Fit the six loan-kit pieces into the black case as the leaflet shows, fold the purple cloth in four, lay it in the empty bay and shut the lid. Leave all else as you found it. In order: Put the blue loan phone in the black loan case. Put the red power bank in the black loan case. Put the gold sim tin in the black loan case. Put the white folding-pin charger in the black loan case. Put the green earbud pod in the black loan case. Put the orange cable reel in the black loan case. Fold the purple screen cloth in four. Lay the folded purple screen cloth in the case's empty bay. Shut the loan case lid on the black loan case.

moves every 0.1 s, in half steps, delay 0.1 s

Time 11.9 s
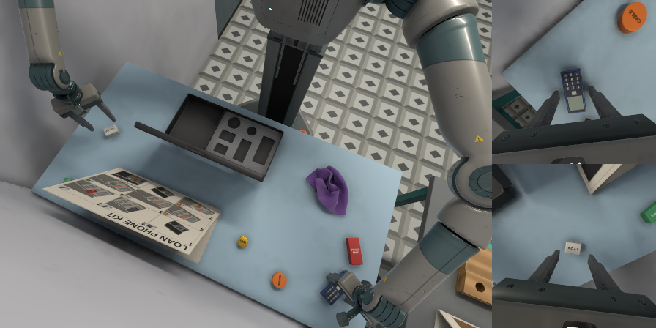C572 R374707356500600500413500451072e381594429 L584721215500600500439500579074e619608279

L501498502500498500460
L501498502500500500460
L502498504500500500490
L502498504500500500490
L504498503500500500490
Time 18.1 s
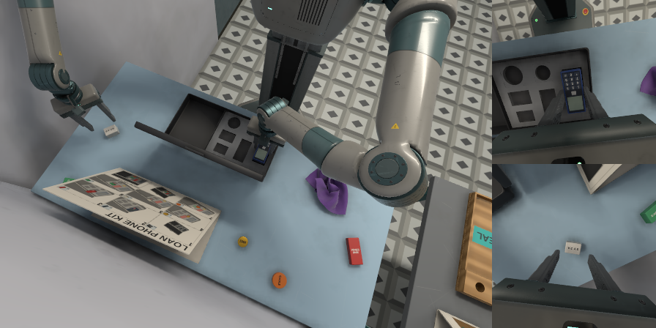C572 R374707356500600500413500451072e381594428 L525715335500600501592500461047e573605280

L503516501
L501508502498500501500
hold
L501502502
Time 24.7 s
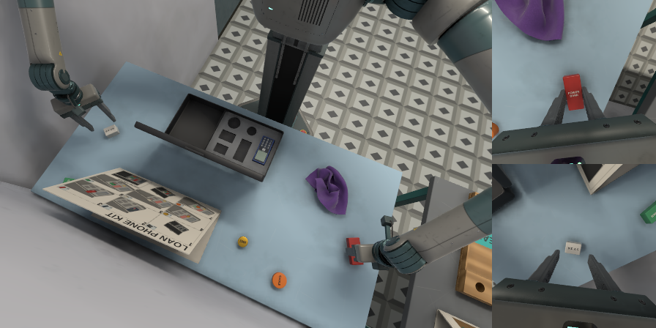C572 R374707356500600500413500451072e381594428 L601717244500600500600500502039e652597290

L447418578500510500500
L432432596500512500500e508464503
L424452607500512500500e493474495
L419464611503514501500e480482487
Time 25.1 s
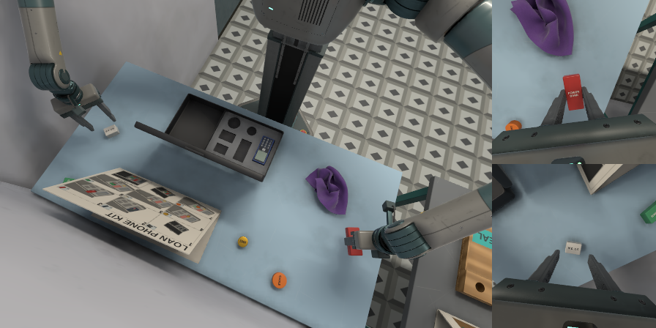C572 R374707356500600500413500451072e381594428 L593704255500600499600500497039e655591292

L415474611503514501500e465492479
L412480611503514501500e453494472
L410484611500512500500
L407486611500512500500
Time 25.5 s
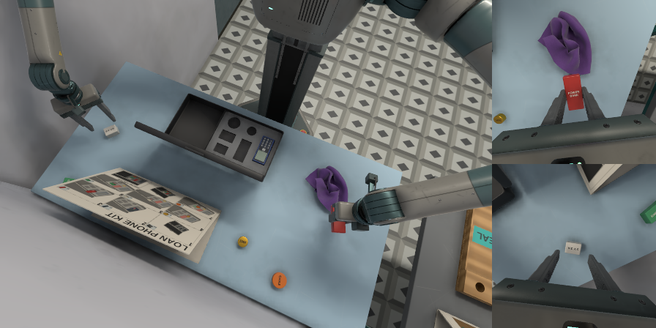C572 R374707356500600500413500451072e381594428 L579700273500600499599500489039e649589288

L407490609501512502500
L406494607503514501500
L402496604503514501500e395514458
L401498602503514501500
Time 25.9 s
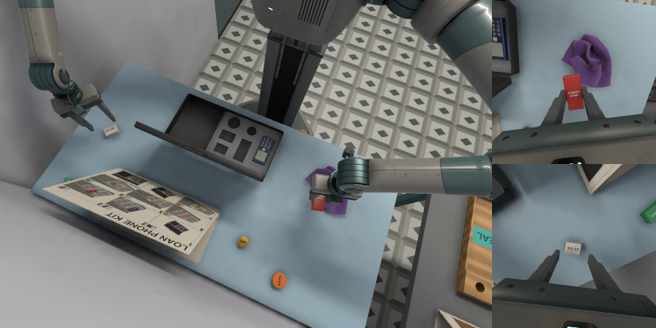C572 R374707356500600500413500451072e381594428 L564699290501600500598499482039e636592282

L398500600501512502500
L398502600500512500500
L394504597500512500500e356534475
L393506595500514500500e352532482
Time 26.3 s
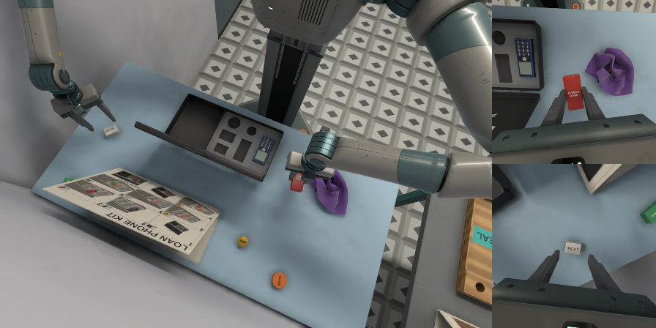C572 R374707356500600500413500451072e381593428 L547699306501600500597499476039e615596277

L391508592501514502500e349532492
L390510588501514502500e349532501
L387514583501512502500e347532511
L385516579501512502500
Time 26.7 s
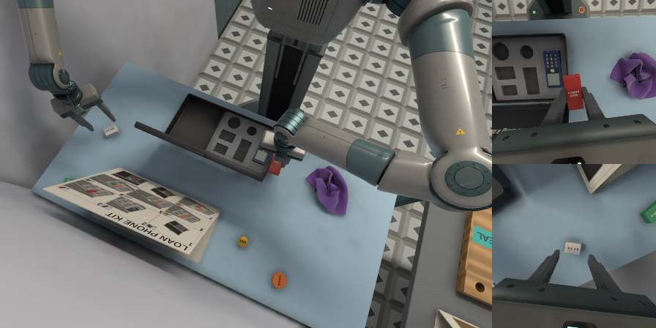C572 R374707356500600500413500451072e381594428 L530701321501600500595499468039e590601276

L384522573501512502500
L388526567501512502500
L407532551499510503500
L431532536499508503500
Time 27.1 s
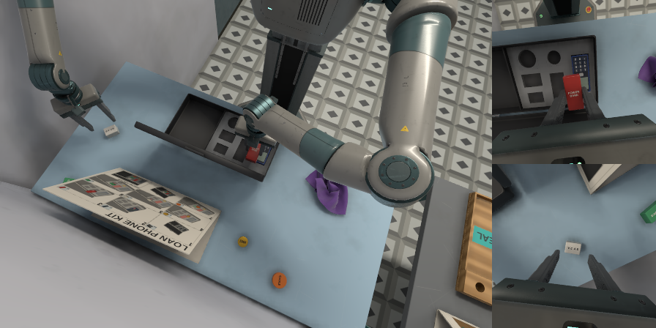C572 R374707356500600500413500451072e381594428 L511705332501600500592499462039e568607281

L461524520499506503500
hold
hold
hold
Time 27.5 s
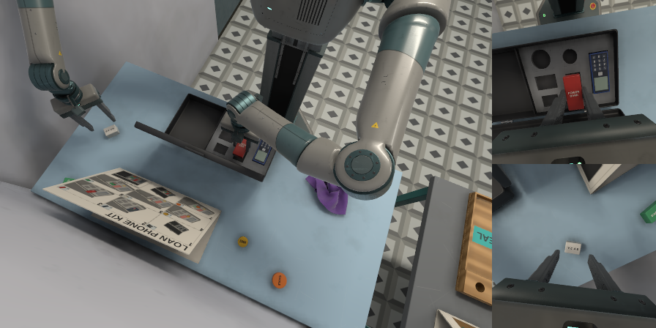C572 R374707356500600500413500451072e381594428 L504709336500600500591500459039e563610283

hold
hold
L505510497500498500500
L506522495500496500500
L508532494
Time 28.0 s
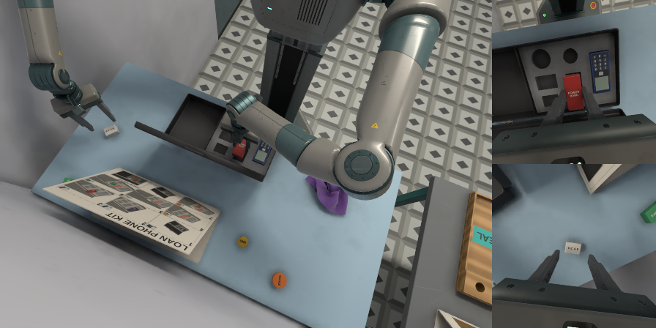C572 R374707356500600500413500451072e381594428 L504710335500600500592500460039e563611284

L505532497
L504532500
L503528501
L503520501
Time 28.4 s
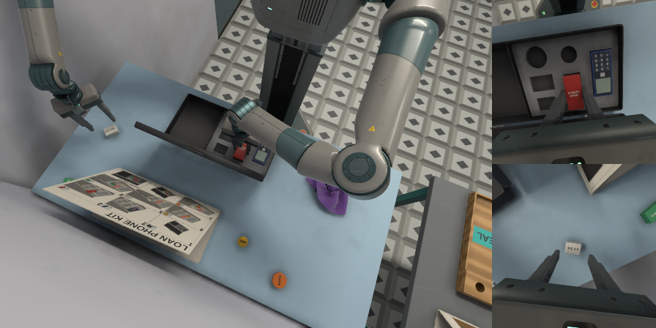C572 R374707356500600500413500451072e381594428 L504716335500600500592500461039e564615284

hold
hold
hold
L503504501500498500523
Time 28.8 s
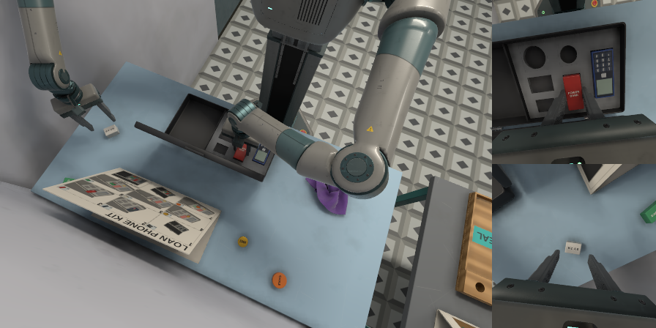C572 R374707356500600500413500451072e381594428 L504717335500600500592500461039e564616284

hold
hold
hold
L503486501
L503464501
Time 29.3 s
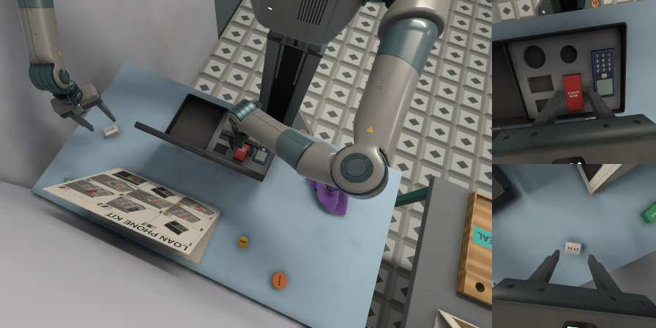C572 R374707356500600500413500451072e381594428 L504717335500600500592500461062e564616285

L502428499
L502396499
L504374494500502500500e505408482
L503362487e507396483
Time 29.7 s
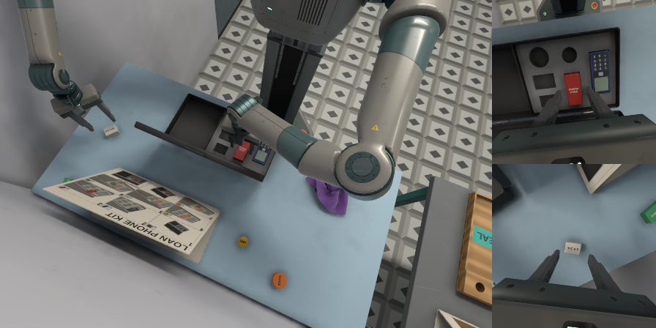C572 R374707356500600500413500451072e381593428 L504706334500600500592500461062e565607282

L504358476e518388482
L504358467
L504360454
L506366439
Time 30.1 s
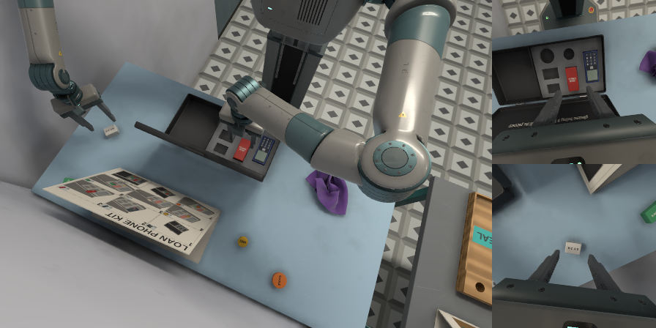C572 R374707356500600500413500451072e381594428 L504684330500600500592500461062e569589279

L506378421
L505392406
L506412390
L503436376
